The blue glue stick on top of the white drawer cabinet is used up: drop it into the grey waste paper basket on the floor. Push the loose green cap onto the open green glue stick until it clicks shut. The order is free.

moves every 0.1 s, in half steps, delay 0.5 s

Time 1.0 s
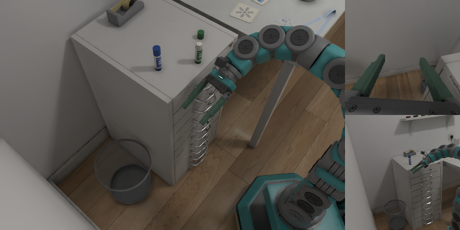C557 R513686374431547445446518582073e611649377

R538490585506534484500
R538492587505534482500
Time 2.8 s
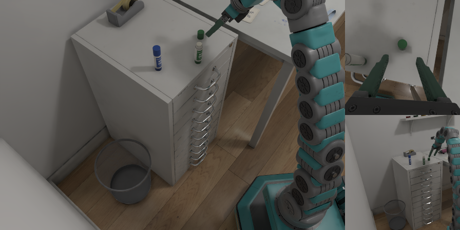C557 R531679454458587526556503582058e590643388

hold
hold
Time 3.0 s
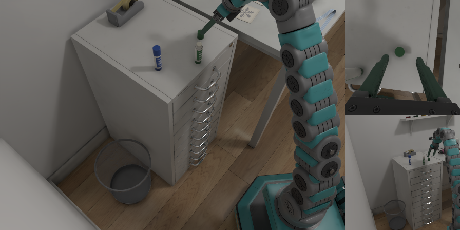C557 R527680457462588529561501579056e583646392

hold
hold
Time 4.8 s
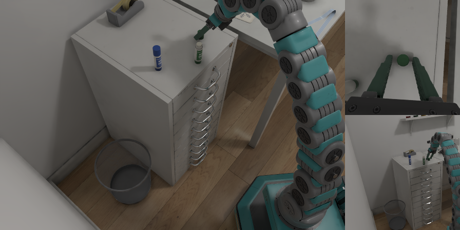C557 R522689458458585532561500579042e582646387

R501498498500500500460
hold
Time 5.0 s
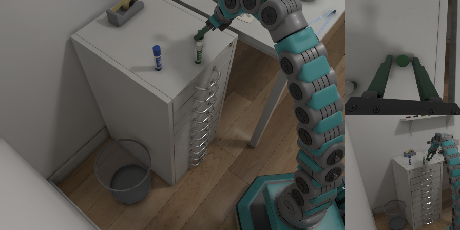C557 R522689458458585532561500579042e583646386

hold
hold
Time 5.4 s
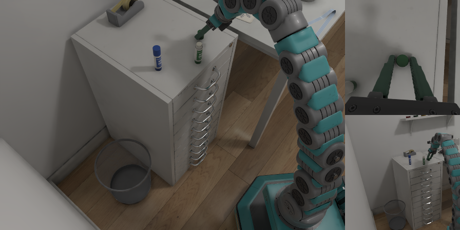C557 R522689458458585532561500579024e583646386

hold
R502482491500498500500
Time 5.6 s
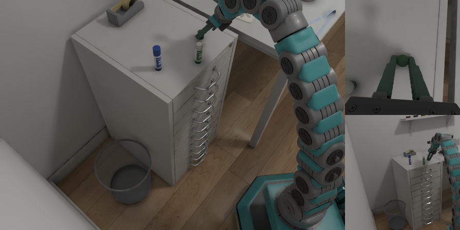C557 R522689458458585532561500579024e583646386

R503464482500496500500
R503444470500494500500
R504430457500492500500
R507428439500492500500
R510430428500490500500
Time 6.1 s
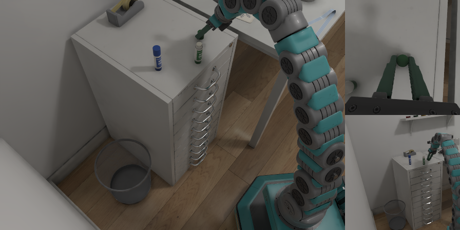C557 R522688458458585532560500580024e583646386

R511442419500490500500
R511460417498490501500
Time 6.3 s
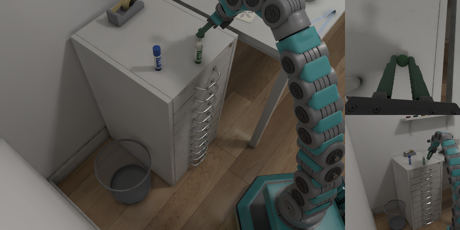C557 R522682455457585531559500581024e584644386

R508474422498492501500
R510484434500494500500
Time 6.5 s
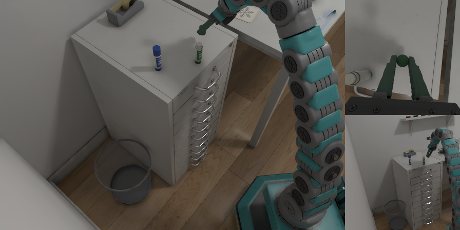C557 R523676450456585530557500582024e584643385

R507496452
R504498465498496501500
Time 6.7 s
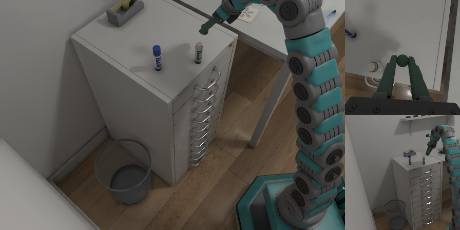C557 R524669442455585529554499584024e586641381

R503498480
hold
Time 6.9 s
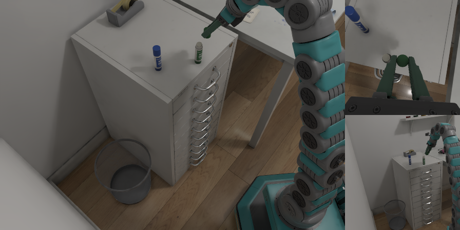C557 R525665432454584527551500586024e589637372

R500502500499500498500
hold
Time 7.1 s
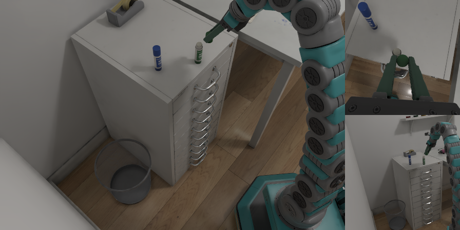C557 R526665427454585527550500587024e590636369

hold
hold
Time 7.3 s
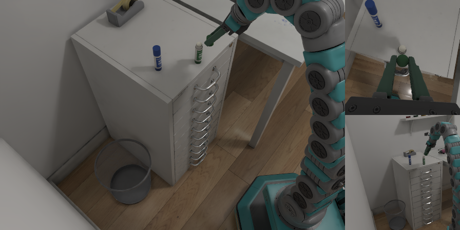C557 R526665424453584525548501588024e592634365

R491498505505500509500
R482500510509500516500e509500468
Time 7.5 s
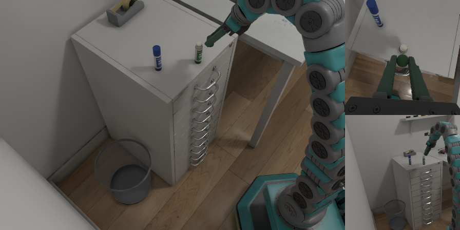C557 R526665424453585525548501588024e592635365

R479502513512500519500e510500464
R477502515512500519500
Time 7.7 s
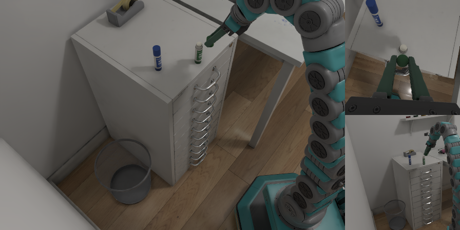C557 R526665424454585525548500588024e591635365

R478504511509500516500
R484508509506502513500
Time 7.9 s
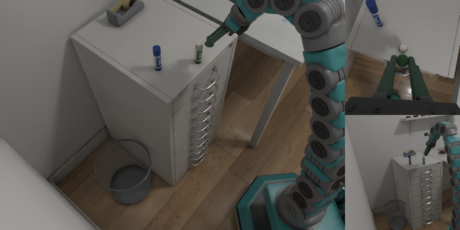C557 R526665424453584526548500588024e591635365

R489506505505500509500
R496508501503500503500
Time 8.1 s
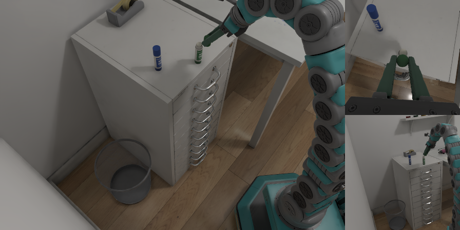C557 R523666425448580528548500588024e592635363

R500506500
R499506498
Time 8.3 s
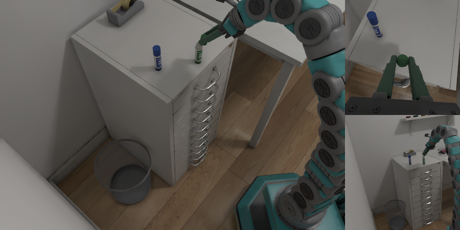C557 R521666427442576531548500588024e594635359

R498508501
R497506503
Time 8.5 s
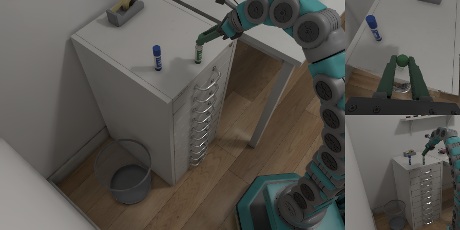C557 R519667428439572533548501588024e595636358

R498506501498500499500
R500506500496500495500
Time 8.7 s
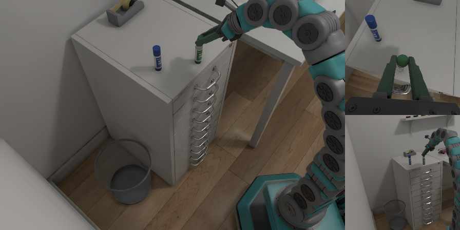C557 R519668428439572533548500588024e595636357

R500504500495500489500
R498502501491500484500
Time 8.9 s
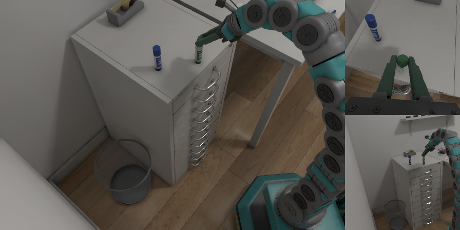C557 R519669428439572534548500588024e595636357

R498502501487500479500
R498504501487500479500
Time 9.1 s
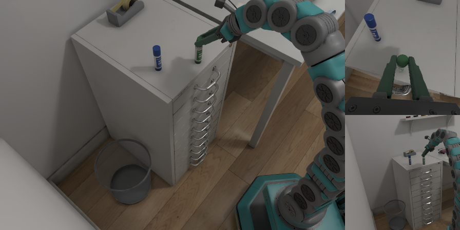C557 R518669428439572533548500588024e594636357

R501502502492500486500
hold
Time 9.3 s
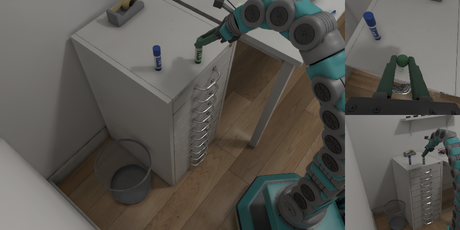C557 R518670428441574532548501588024e594636358

hold
hold
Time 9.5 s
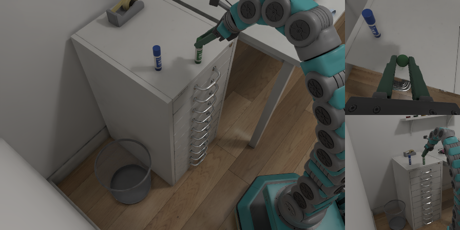C557 R518671428448581528548500587024e588637364

R499502498
R499506498
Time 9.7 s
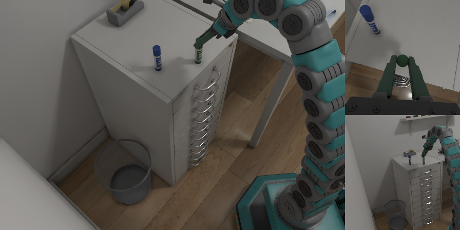C557 R518671428453584526549500587024e586637367

R500506500
R500510500
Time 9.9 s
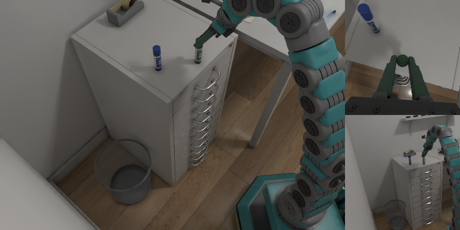C557 R518671428454585525549501587024e585638369

R500512500
R500516500
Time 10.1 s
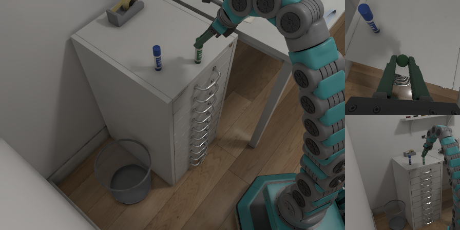C557 R518671428453585525549501587024e585638369

R498518501
R498522501
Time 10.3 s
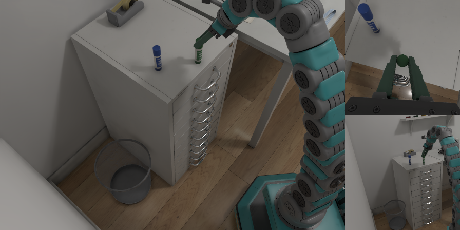C557 R518671428453585526549501587024e585638368

hold
hold
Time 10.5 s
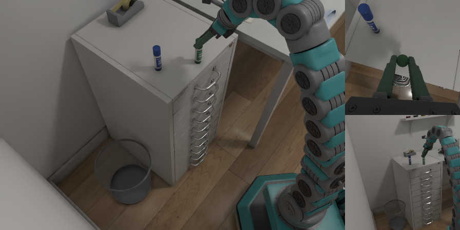C557 R518672428453584526549501587024e586637368

hold
R497510503
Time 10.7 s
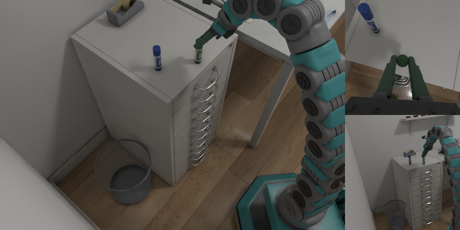C557 R518672428452584526549500587024e586637367

R499500502497500497532
R498498501
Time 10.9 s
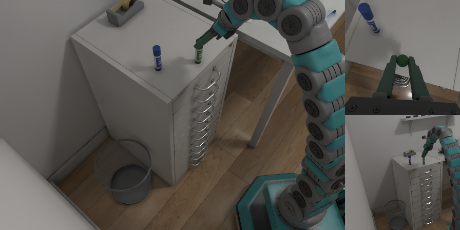C557 R518672428452584527549500587024e586637367

hold
hold
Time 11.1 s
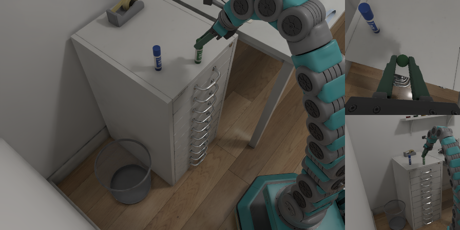C557 R518672428452584527549500587024e586637366

R502498499
hold
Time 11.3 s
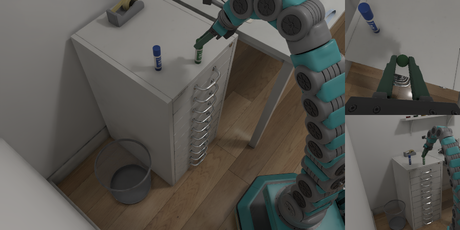C557 R518672428453584526549500587024e586637367

hold
hold
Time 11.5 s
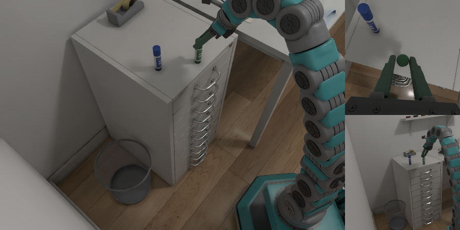C557 R518672428453584526549500587033e585638368

hold
R498480499
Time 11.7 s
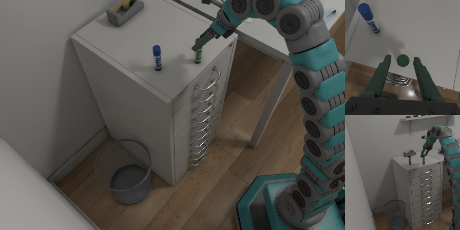C557 R518672428453585526549500587055e585638368

R489462499501498502500
R474454495504496505500
R459454489504496505500
R441466478504498505500
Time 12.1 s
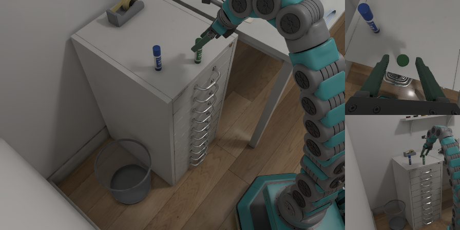C557 R518671428453585526549500587056e585638368

R423492467502498506500
R420504461502496508500
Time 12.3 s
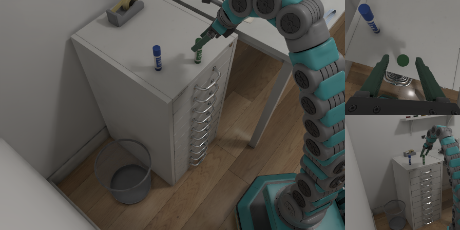C557 R518670428453585526548500587056e585638369

R431508466504496507500
R448508472504498505500
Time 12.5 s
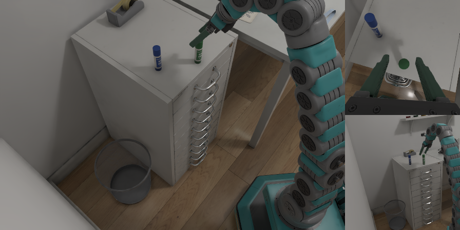C557 R514664427451583526547500588056e582639375

R462502478e482496468
R480500487501498504500e491494478
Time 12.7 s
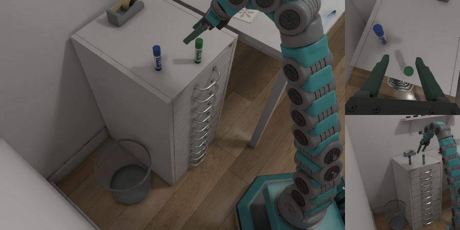C557 R507661425450582527547500588056e577641376

R491504492e496496487
R500500500e500498494
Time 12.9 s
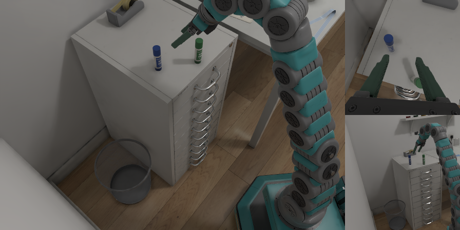C557 R500661422448581527546500589056e575641375

Re501498498
hold
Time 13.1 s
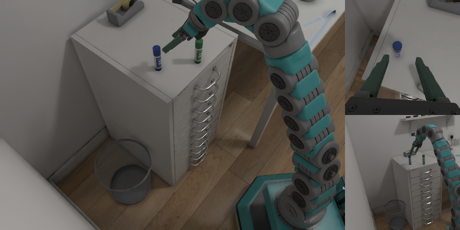C557 R494663419446580527545500589056e572642372

hold
R500500500
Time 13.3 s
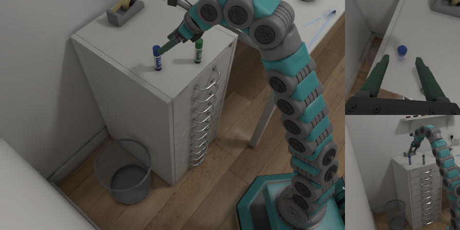C557 R491663417445579527544500590056e570641370

R495516504
R488534508500500500497
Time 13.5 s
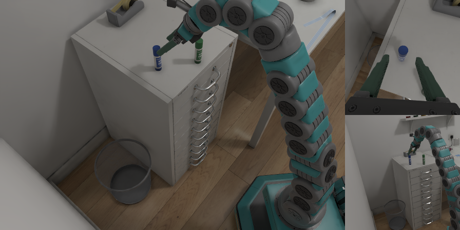C557 R491663417445579527544500590056e570641369

R480554510
R474562512
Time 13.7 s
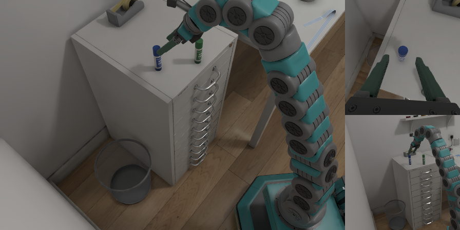C557 R491663417445579527544500590056e570641369

R476562511
R480550510500502500489
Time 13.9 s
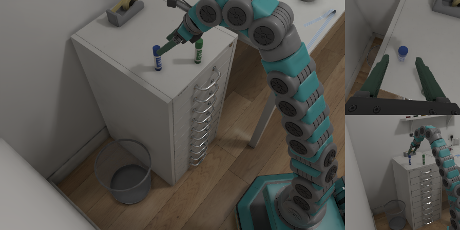C557 R491664418445579527544500590056e570641369

R485538507
R489524503
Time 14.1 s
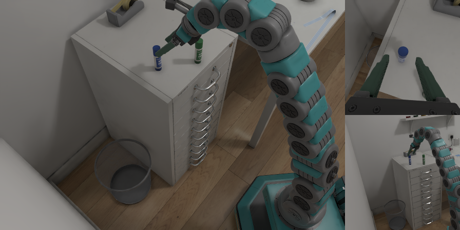C557 R489668419445579527544500590056e570641368

R496512501
hold
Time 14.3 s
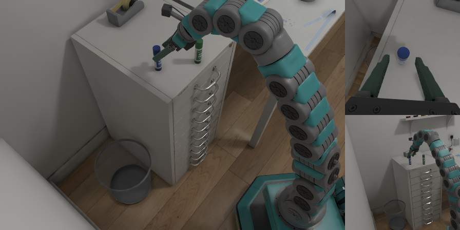C557 R486674420445579527544500590053e569642367

hold
R502498499501500502476
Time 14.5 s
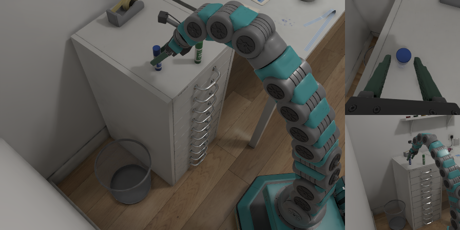C557 R483681421445579527545500589042e567644367

hold
hold
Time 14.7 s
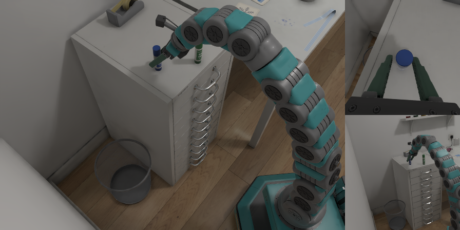C557 R482684422446579527545500589042e567644367

hold
hold
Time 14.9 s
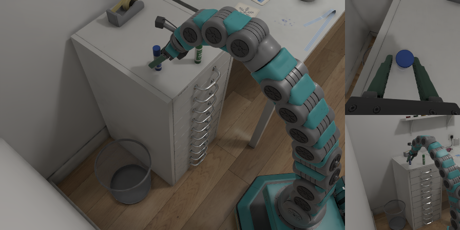C557 R482684422446579527545500589042e567644367

hold
hold
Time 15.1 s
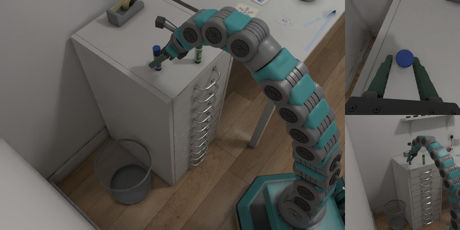C557 R482684422445579527545500589042e567644367

hold
hold
